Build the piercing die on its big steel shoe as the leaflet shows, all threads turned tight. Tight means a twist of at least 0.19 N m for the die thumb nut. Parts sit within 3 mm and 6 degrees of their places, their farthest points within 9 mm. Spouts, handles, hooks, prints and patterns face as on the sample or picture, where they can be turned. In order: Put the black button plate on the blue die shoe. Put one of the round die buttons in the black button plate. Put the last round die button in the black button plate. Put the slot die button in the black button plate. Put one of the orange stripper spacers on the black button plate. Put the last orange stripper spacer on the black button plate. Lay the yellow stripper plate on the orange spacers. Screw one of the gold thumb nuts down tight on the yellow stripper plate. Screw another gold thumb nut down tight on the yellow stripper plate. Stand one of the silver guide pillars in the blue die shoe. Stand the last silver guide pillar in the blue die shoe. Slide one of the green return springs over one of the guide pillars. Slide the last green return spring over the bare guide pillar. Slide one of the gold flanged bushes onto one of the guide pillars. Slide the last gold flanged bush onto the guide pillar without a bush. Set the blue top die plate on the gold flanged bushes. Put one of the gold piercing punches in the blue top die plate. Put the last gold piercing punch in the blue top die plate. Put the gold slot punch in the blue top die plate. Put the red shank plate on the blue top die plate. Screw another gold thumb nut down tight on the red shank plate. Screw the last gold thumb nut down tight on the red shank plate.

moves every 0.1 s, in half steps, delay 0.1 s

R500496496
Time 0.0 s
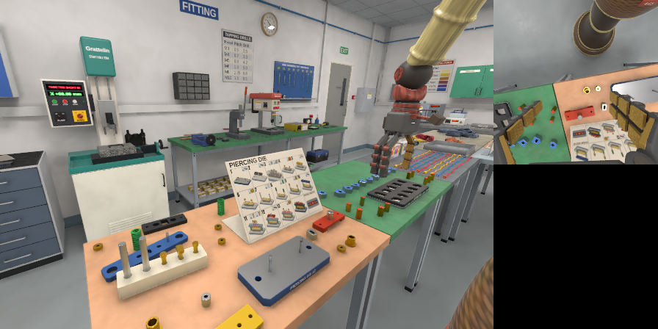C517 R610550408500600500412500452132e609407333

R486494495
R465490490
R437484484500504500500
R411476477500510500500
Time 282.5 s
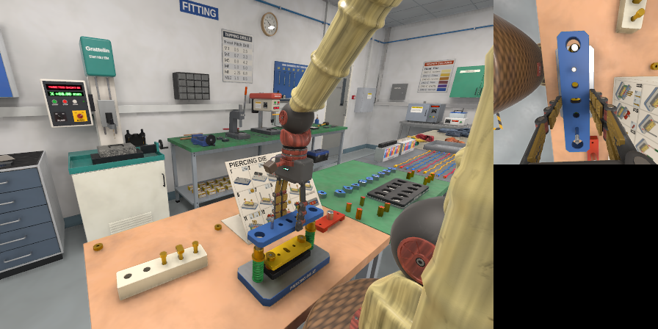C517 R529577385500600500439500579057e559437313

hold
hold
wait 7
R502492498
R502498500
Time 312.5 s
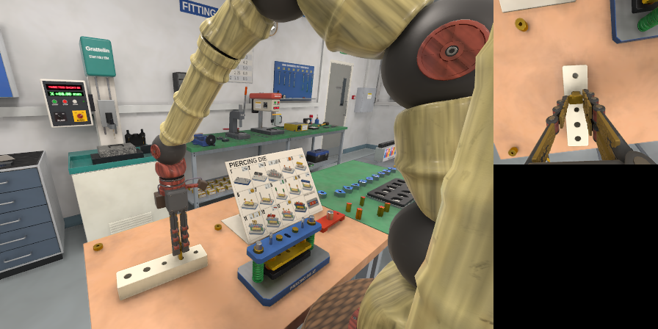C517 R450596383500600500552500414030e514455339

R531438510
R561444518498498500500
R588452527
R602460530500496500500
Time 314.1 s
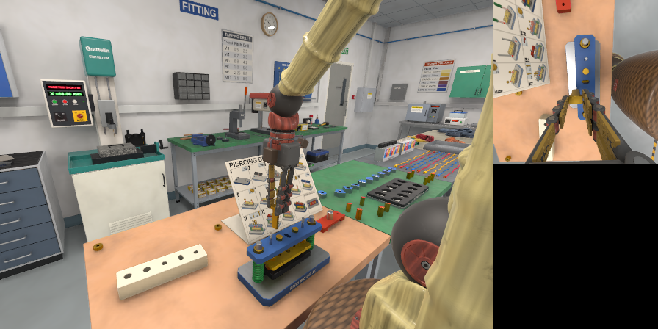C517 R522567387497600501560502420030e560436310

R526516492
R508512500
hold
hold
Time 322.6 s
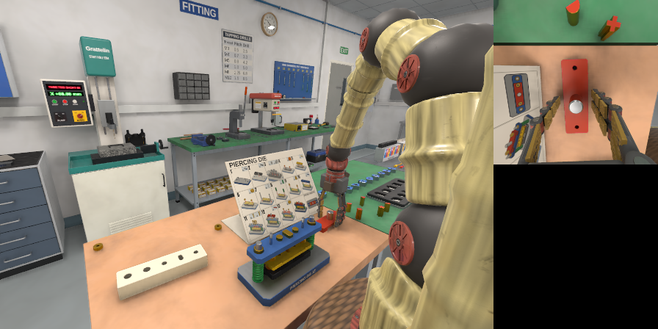C517 R584613447500600500564500423068e574467376

R500498498500500500460
R500498498500500500460
hold
hold
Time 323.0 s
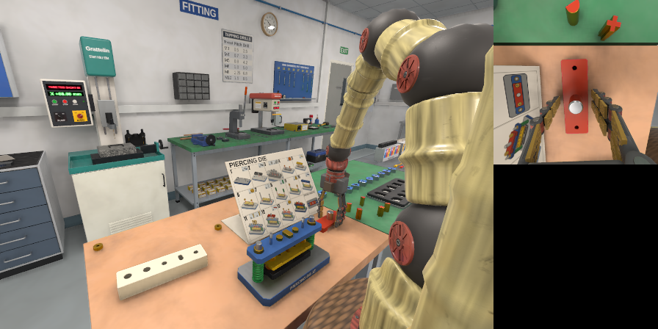C517 R584613447500600500564500423068e574467376

hold
R498496498502500500460
R498496498500500500460
R500496498500500500460
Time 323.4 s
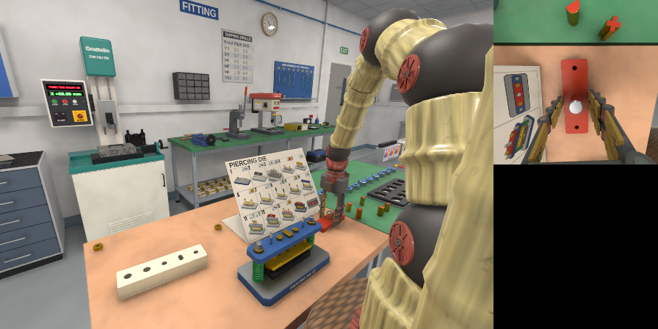C517 R584613447500600500564500423051e574467376

R500496498500500500490
R500496498500500500490
R500496498500500500490
hold
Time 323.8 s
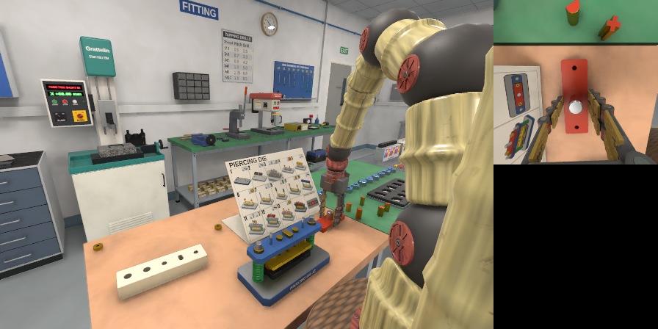C517 R584613447500600500563500423050e574467376

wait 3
R498476496
R492456492
R475428485
R458410472502502500500
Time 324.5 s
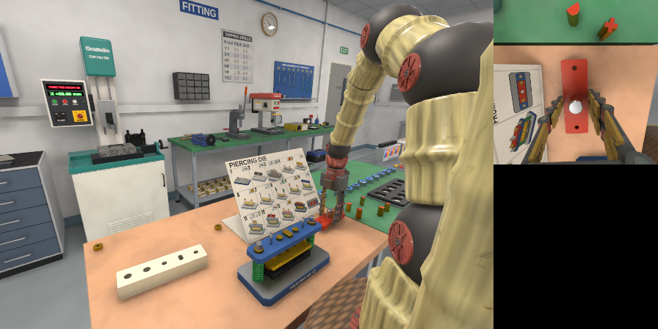C517 R583609447500600499564500423050e574465374

R440412463
R429424456
R423440452
R421444453
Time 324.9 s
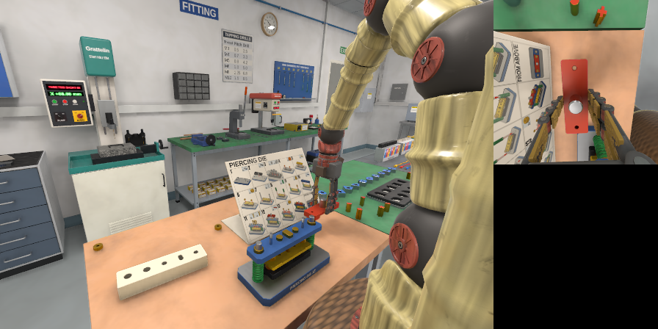C517 R570593438500600500563500422050e567454362

R423446446498502502500
R424446442
R428446436
R432446432
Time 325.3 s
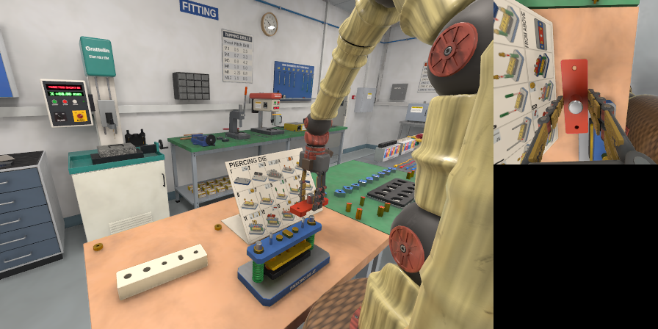C517 R555584427500600500562500422050e561447349

R438446428500502500500
R442446425
R447446421500502502500
R453446419
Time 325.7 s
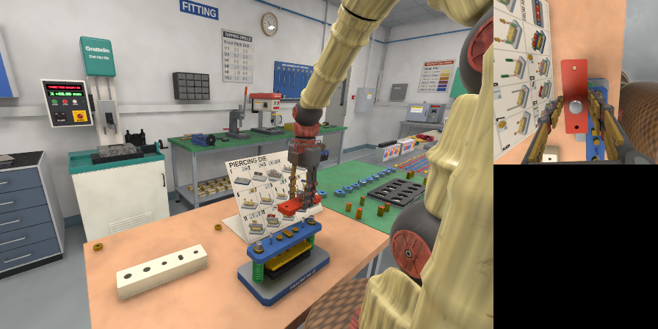C517 R542575412500600500561500421050e558440333

R457450414
R457456414
R459472414
R463490422
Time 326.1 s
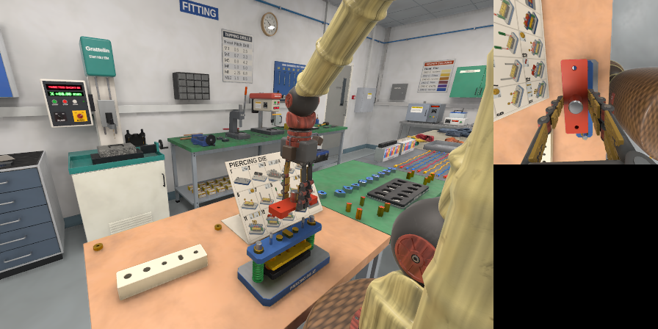C517 R533567394499600501561501421050e560436315

R475510447
R488524475
R498522494498502502500
R502510500
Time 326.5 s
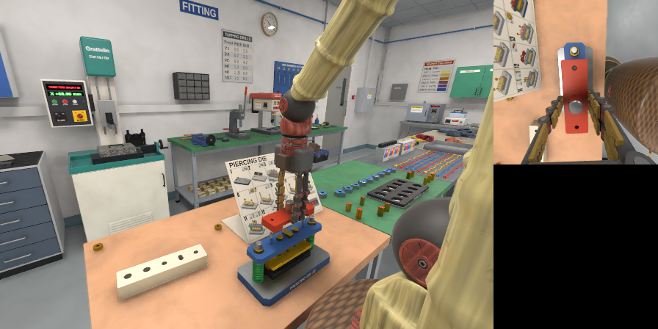C517 R528571384499600500561501421050e561436309

hold
R504492496
hold
hold
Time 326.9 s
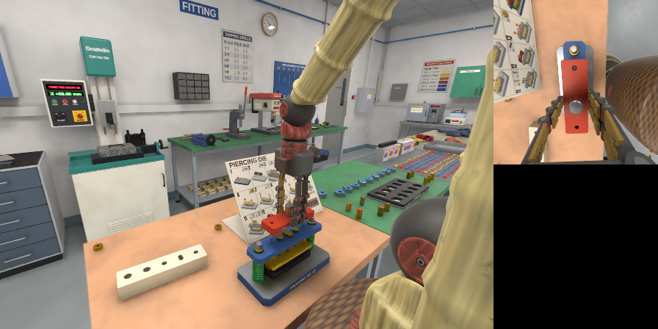C517 R528573384499600500560501420050e561436310

hold
hold
R504492500
R504492502
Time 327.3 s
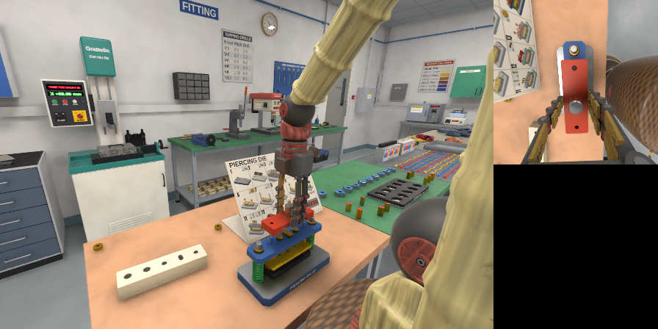C517 R528573384499600500560501420050e560436310

hold
hold
hold
R504490498
hold
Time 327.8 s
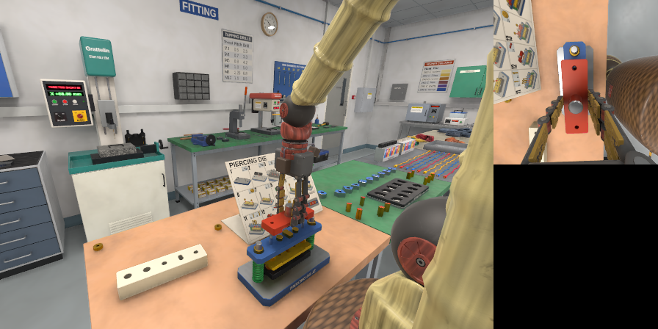C517 R528573385499600500560501420050e560436311

hold
hold
hold
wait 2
R500496498
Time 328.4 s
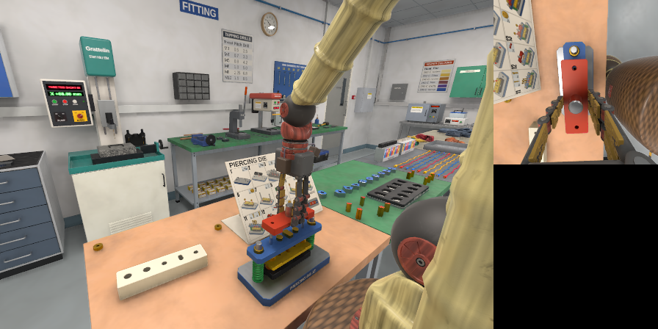C517 R529573385499600500560501420050e560436310

R500502496
R500506496
R502506498
R502510498
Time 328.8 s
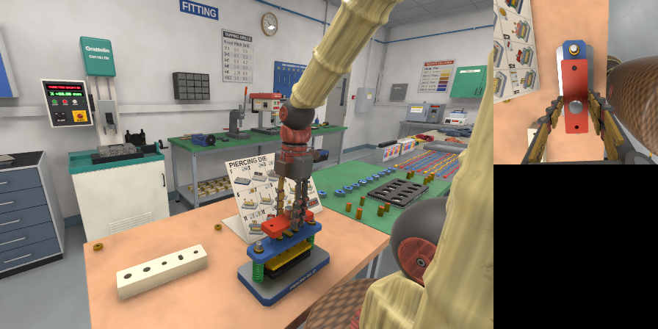C517 R528575384499600500560501420050e560437312

R502516498
R502522498
R504526498
R502520498
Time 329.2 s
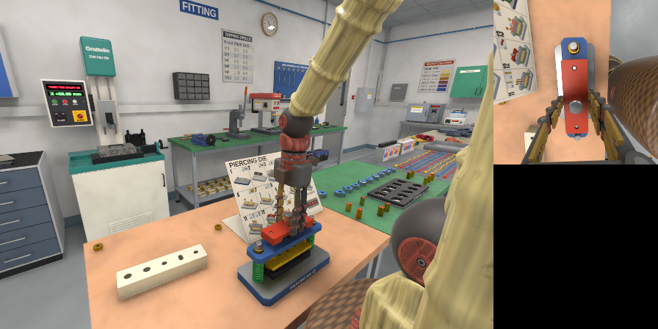C517 R528581384499600500560501420050e558438315

R502510498
R502498500
R502498498500498500500
hold
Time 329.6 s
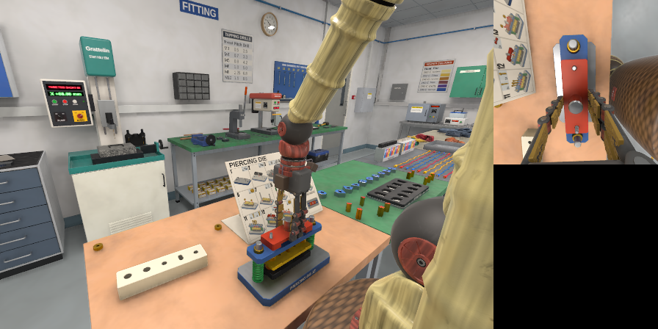C517 R528584384499600500560500420050e557439318

hold
R502496500
R502500498502500500511
hold
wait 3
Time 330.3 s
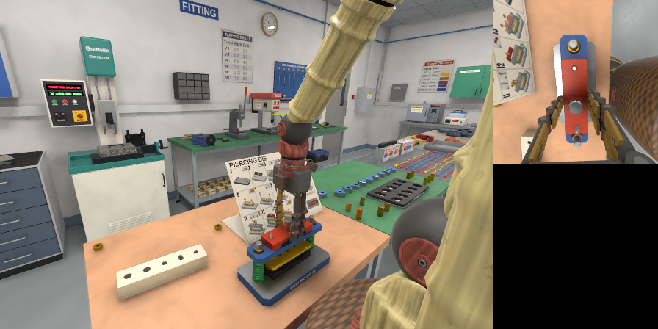C517 R528584384500600500561500421052e557439318

hold
R502494500
R502476500
R500452500
